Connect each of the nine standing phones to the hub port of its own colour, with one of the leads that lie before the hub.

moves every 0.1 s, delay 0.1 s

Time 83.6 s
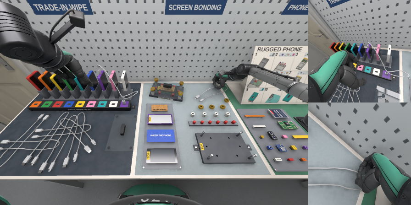C549 R600617387500600500489500599000t518539607i519552608m507544565r490541558l478541552e602548282 L440560332521596517564500423026t515481624i515425625m506457574r490459566l479461559e377516252 E500543

R482470492505496501500
R477464489507496501500
R473460486509495502500
R471460482510494503500
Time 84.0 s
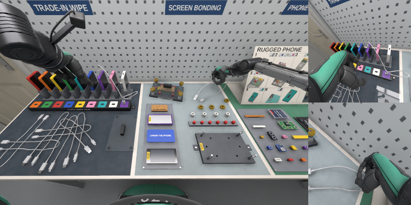C549 R593605384499600509484491598000t518539607i519552608m507544565r490542557l478541552e609542276 L440561332521596517564500423026t515481624i515425625m506457574r490459566l479461559e377516252 E500543

R471460480511493503500
R471462479511493503500e518488474
R471461479511493504500
R473460480510493504500
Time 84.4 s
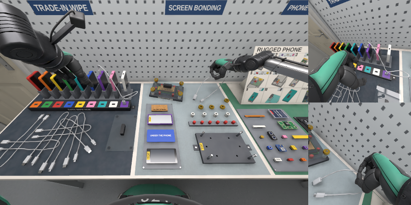C549 R581589377494597524476475594000t518539607i519552608m507544565r490542557l478541552e617537266 L440561332521596517564500423026t515481624i515425625m506457574r490459566l479461559e377516252 E500543

R476457483509493504500
R480454486509493504500
R483453489509493504500
R486452491508494503500
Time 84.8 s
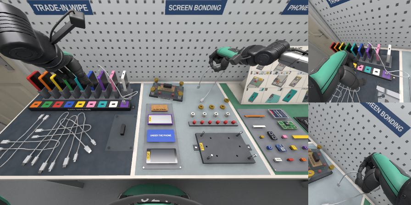C549 R571571371486592536469461587000t518539607i519552608m507544565r490542557l478541552e622534258 L440561332521596517564500423026t515481624i515425625m506457574r490459566l479461559e377516252 E500543

R487451493508494503500
R487450494508494504500
R485452494507494504500
R482452493507494504500e500490500
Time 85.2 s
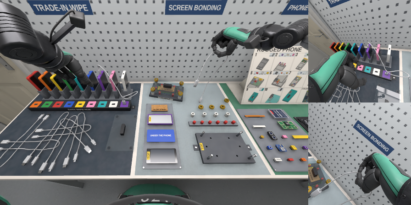C549 R565551369479586545464450579000t518539607i519552608m507544565r490542557l478541552e623532254 L440561332521596517564500423026t515481624i515425625m506457574r490459566l479461559e377516252 E500543

R478455493506495503500
R473458493505495502500
R467463493504495502500
R462466493503496502500
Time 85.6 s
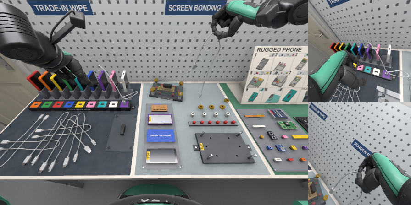C549 R555533367472582550460443572000t518539607i519552608m507544565r490542557l478541552e622528256 L440561332521596517564500423026t515481624i515425625m506457574r490459566l479461559e377516252 E500543

R458471494502497501500
R455475494501497500500
R453478494500497500500e485487524
R452481494e482485524
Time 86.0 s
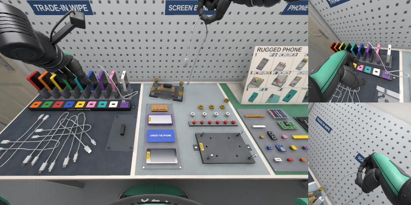C549 R538522364469580551458441568000t518539607i519551608m507544565r490542557l478541552e618525263 L440561332521596517564500423026t515481624i515425625m506457574r490459566l479461559e377516252 E500543

R452481494500498500500e481484523
R452482494500497500500
R452480494
R452480494500498500500
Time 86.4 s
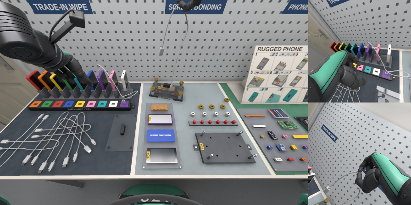C549 R518514362467581549455441567000t518539607i519552608m507544565r490542557l478541552e610518273 L440560332521596517564500423026t515481624i515425625m506457574r490459566l479461559e377516252 E500543

R452481494499498500500
R452481494499498500500e469481520
R452481494500498500500e467480518
R452481494500498500500e465481516
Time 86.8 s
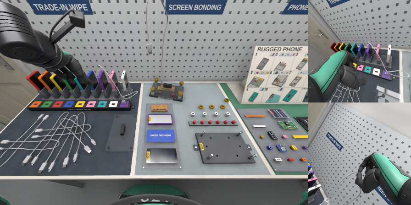C549 R498506360466581548454442567000t518539607i519552608m507544565r490542557l478541552e598512283 L440560332521596517564500423026t515481624i515425625m506457574r490459566l479461559e377516252 E500543

R452482494500497500500e463483515
R452482494
R452480494500498500500
R452481494499498500500
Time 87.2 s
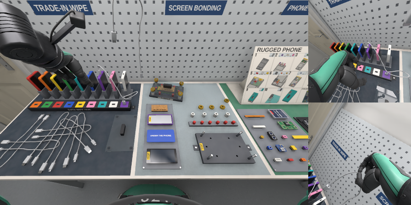C549 R479499358465581546451442565000t518539607i519552608m507544565r490542557l478541552e583505289 L440561332521596517564500423026t515481624i515425625m506457574r490459566l479461559e377516252 E500543

R454481494500498500500
R457483494500498500500
R462485495e463487499
R467487496500499500500e467488497
